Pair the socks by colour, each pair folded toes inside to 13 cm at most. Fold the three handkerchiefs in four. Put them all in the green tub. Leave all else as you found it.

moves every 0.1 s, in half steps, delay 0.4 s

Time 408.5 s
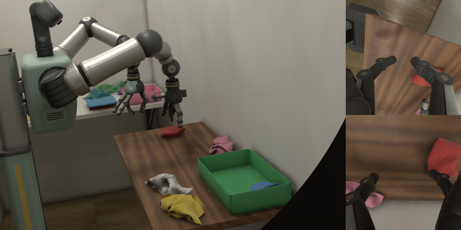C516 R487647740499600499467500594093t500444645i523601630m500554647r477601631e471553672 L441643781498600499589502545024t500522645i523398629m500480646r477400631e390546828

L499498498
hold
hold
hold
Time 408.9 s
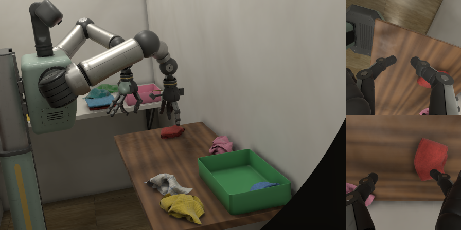C516 R485647746499600500467500594095t500443645i523601630m500556647r477601631e469554677 L436643781499600500589501545024t500522645i523398629m500480646r477400631e387547830

L499498498
R499498496 L501498496
hold
R499498496
hold
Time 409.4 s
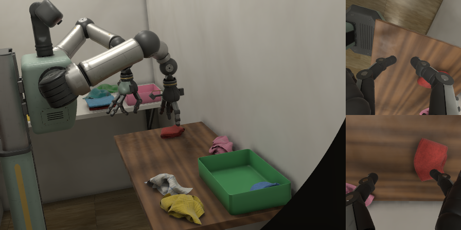C516 R485647746499600500467500594095t500443645i523601630m500556647r477601631e469554677 L436643781499600500589501545024t500522645i523398629m500480646r477400631e388547830

hold
R495498513
R491500529502502501500m500499500
R486502540
R486504546500502500500i500501499
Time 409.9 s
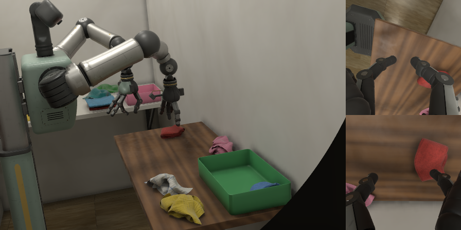C516 R485647746499600500467500594095t500443645i523601630m500556647r477601631e469554677 L437643781499600500589501545024t500522645i523398629m500480646r477400631e388547830

R485508548i500502498
R486512544501502498500t500501500i500501499m500499500
R489516536501504498500t500503500m500495500r500501499
R493520527t500501500i500502498m500499500
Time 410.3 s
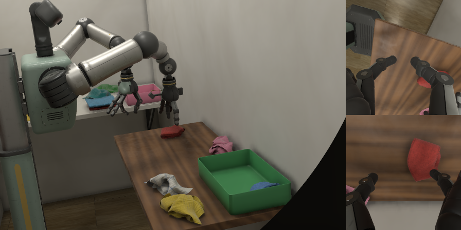C516 R483647753499600500468499595094t500443645i523601630m500555647r477601631e466556685 L437643781499600500589501545024t500522645i523398629m500480646r477400631e388547830

R496524515502502501500t500503500i500502498m500495500
R498528506t500500499i500503497m500501500r500503497e495516513
R498532501r500503497 Le501494496
R498534499t500499500
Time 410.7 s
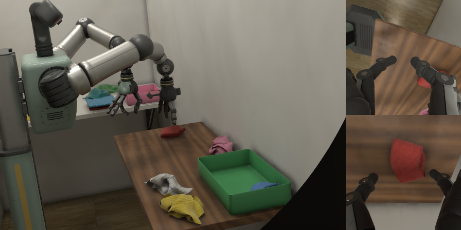C516 R481651762499600500470500595090t500445645i523601631m500553647r477601631e461560694 L436643781499600500589501545024t500522645i523398629m500480646r477400631e388547830

R498538499t500499500r500503497
R498536499m500501500
R498532499
R499526498
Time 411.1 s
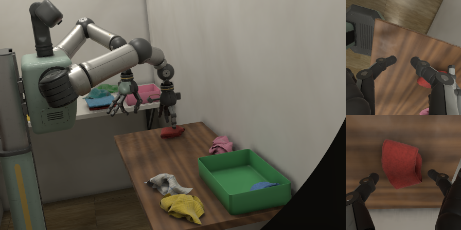C516 R481659764499600500470500596090t500445645i523600631m500553647r477600631e461564696 L437643781499600500589501545024t500522645i523398629m500480646r477400631e388546829

hold
R499502498
hold
hold
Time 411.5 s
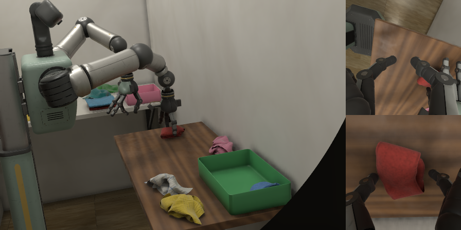C516 R481665765499600500470499596091t500445645i523600631m500554647r477600631e461569697 L437643781499600500589501545024t500522645i523398629m500480646r477400631e388546829

hold
R497502495
R497504495
R499504498
R499504498
R499504498
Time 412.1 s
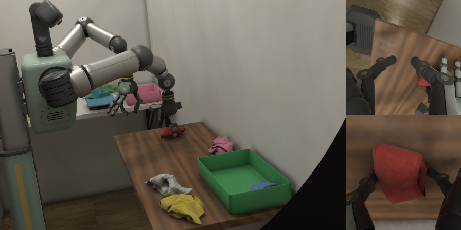C516 R481667765499600500470499596091t500445645i523600631m500554647r477600631e461569697 L437643781499600500589501545024t500522645i523398629m500480646r477400631e388546829

hold
R499504498
Rt500501500i500502498m500499500r500502498
Rt500507501i500501499m500491501r500501499
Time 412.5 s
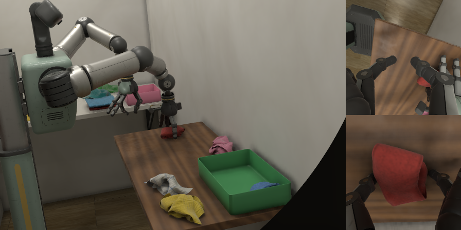C516 R481668765499600500471499596091t500444645i523600631m500554647r477600631e461570697 L436643781499600500589501545024t500522645i523398629m500480646r477400631e388546829

Rt500513500i500498502m500483500r500498502
Rt500516500i500495504m500477499r500495504
Rt500516500i500494505m500479499r500493505
R497504497t500513500i500492506m500487499r500493505
Rt500507500m500502500r500493505
R496502499i500498501m500507501r500494504
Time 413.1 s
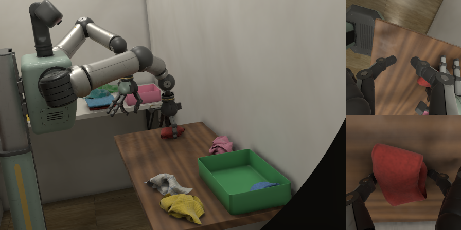C516 R481668765499600500471499596079t500449645i523598633m500546647r477599633e461570697 L436643781499600500589501545024t500522645i523398629m500480646r477400631e388546829

Rt500503500i500501499m500508501r500497502
Rt500501500i500507495m500507501r500505496
Rt500498500i500509493m500508501r500513490
Ri500508493m500508500r500514489
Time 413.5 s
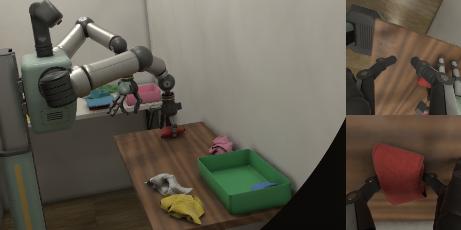C516 R481668765499600500471500596058t500456645i523591639m500532646r477590639e460570697 L437643781499600500589501545024t500522645i523398629m500480646r477400631e388546829

Rt500498500m500508500
R499502498t500498500m500507500
Rt500498500m500505500
Rt500498500
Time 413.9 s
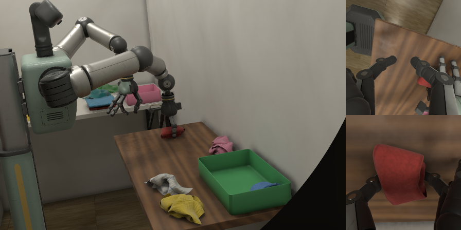C516 R481668765499600500470500596063t500457645i523597634m500537646r477596634e461570697 L436643781499600500589501545024t500522645i523398629m500480646r477400631e388546829

R499504496t500502500i500506495m500497500
Rt500508500i500504496m500487500r500497503
Rt500513499i500500499m500479498r500494505
Rt500515498i500495504m500478497r500494505
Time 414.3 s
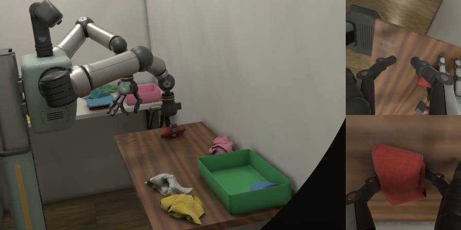C516 R481668765499600500470500596071t500456645i523596635m500544646r477603629e461570697 L436643781499600500589501545024t500522645i523398629m500480646r477400631e388546829

Rt500514499i500494505r500494505
Rt500509500i500494505m500496500r500494505
Ri500496502m500502501r500496503
Rt500500501i500503498m500507502r500501499
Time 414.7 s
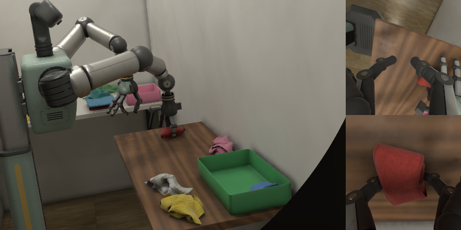C516 R481668764499600500471500596046t500463644i523597633m500527645r477598633e461570697 L436643781499600500589501545024t500522645i523398629m500480646r477400631e388546829

Rt500496501i500509493m500510502r500504496
Rt500495501i500510492m500510502r500507494
Rt500495501m500507501
Rt500495501m500506501r500506496
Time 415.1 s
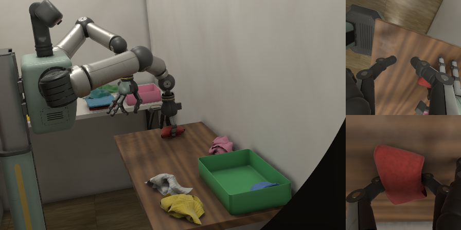C516 R481668764499600500471500596039t500468644i523593637m500525645r477592638e460570697 L436643781499600500589501545024t500522645i523398629m500480646r477400631e388546829

Rt500495501i500503497m500506501
R499502496500500500500t500494501
Rm500505500r500506495
R499504498t500495500i500503497
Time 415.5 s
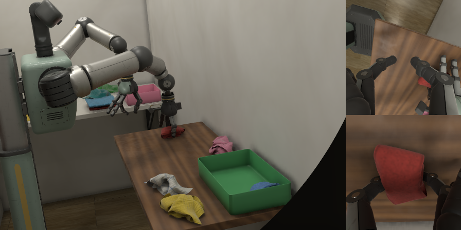C516 R481668765499600500470500596049t500466645i523601631m500533646r477596635e460570697 L436643781499600500589501545024t500522645i523398629m500480646r477400631e388546829

Rt500501500i500502498m500497500
Rt500508499i500501499m500487499r500499501
Rt500513498i500497502m500480496r500495504
Rt500515497i500495504m500480495r500492506
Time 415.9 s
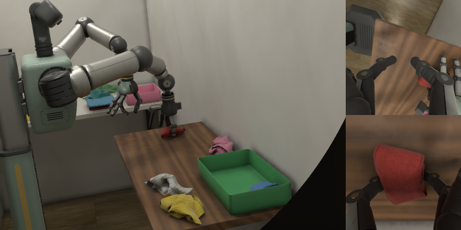C516 R481667765499600500470500596056t500463645i523600631m500536646r477602630e460570698 L436643781499600500589501545024t500522645i523398629m500480646r477400631e388546829

R497502497t500515497i500494504m500484496r500494505
R497502497t500510499i500496503m500494500r500494505
Rt500505500i500498502m500500501r500493505
R499502498t500502501m500502502r500495504
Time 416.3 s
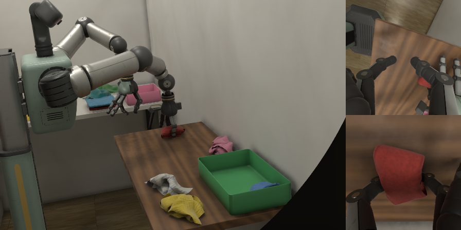C516 R481668765499600500471500596030t500471644i523595636m500519643r477597634e460570698 L437643781499600500589501545024t500522645i523398629m500480646r477400631e388546829

Ri500502498m500503502r500499501
Rt500500501i500503498m500503502
Ri500504497m500503501r500501499
Rt500497501i500506495m500505501r500504497
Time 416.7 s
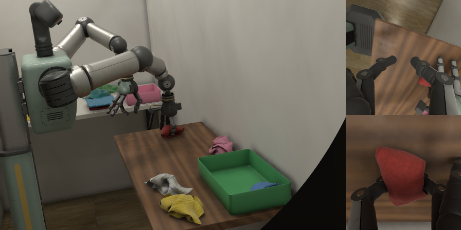C516 R481668765499600500470500596018t500479643i523589640m500515643r477590639e460570697 L436643781499600500589501545024t500522645i523398629m500480646r477400631e388546829

Rt500494501i500505496m500508501r500509493
Rt500493502i500507495m500509502r500509493
Rt500492502m500509502r500505496
Rt500492502m500508502r500504497
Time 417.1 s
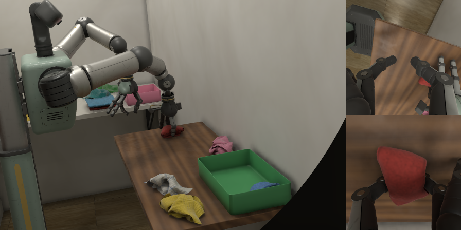C516 R481668765499600500471500596023t500478643i523592638m500519645r477591638e460570698 L436643781499600500589501545024t500522645i523398629m500480646r477400631e388546829

Rt500492502i500505495m500508501r500504497
Rt500492502i500505496m500508501r500504496
Rt500499501m500498500r500503497
R497504495t500505499i500498501m500489498r500501499
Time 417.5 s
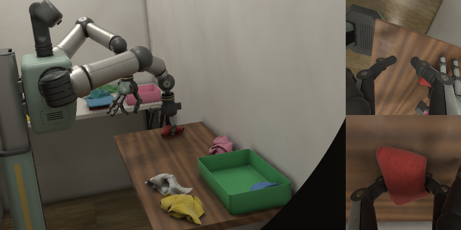C516 R481668765499600500470500596031t500475644i523598633m500524646r477597634e460570698 L436643781499600500589501545024t500522645i523398629m500480646r477400631e388546829

Rt500510497i500494505m500481495r500499501
Rt500512497i500494505m500481494r500496503
R499502498t500511497i500494505m500486495r500494504
Ri500494505m500493498r500494504
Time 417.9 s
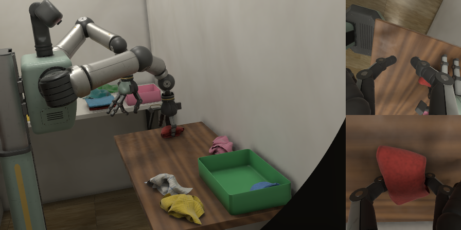C516 R481668765500600500470500596031t500475644i523601630m500524646r477598633e460570698 L436643781499600500589501545024t500522645i523398629m500480646r477400631e388546829

Rt500504500i500493505m500498501r500493504
R499502498t500502501i500493504m500501502r500493504
Rt500500501i500496503m500502502r500493504
Rt500500501i500497502m500502501
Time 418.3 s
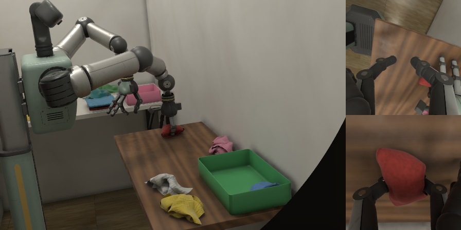C516 R481668765499600500470500596009t500483642i523593637m500510642r477591638e460570698 L437643781499600500589501545024t500522645i523398629m500480646r477400631e388546829

R499504498i500499500r500499500
Rt500498501i500506496m500503501r500508495
Rt500499502i500516488m500503502r500519487
Rt500500501i500513490m500497500r500516489
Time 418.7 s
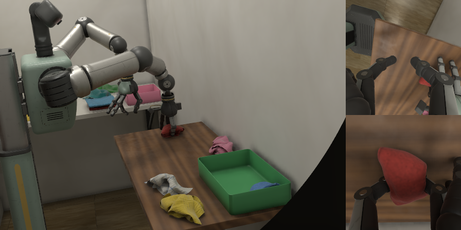C516 R481668765499600500470500596012t500483643i523588640m500513645r477584642e460570698 L436643781499600500589501545024t500522645i523398629m500480646r477400631e388546829

Rt500505499i500504497m500490497r500504497
R499504498t500509497i500496503m500483493r500495504
Rt500510497i500494505r500494505
Ri500494505m500487494r500494505
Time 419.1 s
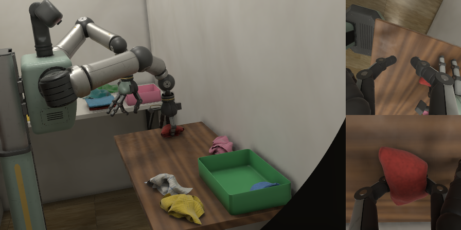C516 R481668765500600500471500596013t500483643i523599632m500514645r477599632e460570698 L436643781499600500589501545024t500522645i523398629m500480646r477400631e388546829

R496502499i500494505m500487494r500493505
Ri500494504r500495503
Rt500509497r500497502
Ri500497502r500496502
